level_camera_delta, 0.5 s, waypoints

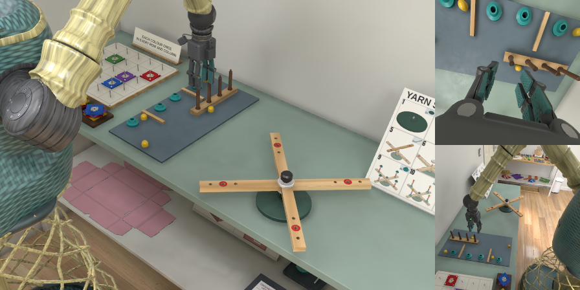R -31 959 1637, 0 100 -1, 70 1 71, 47. Base. Camera 1109, 1 60 80, 100 -2 0

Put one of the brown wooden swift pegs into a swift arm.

R488515520501492501500 B500500500
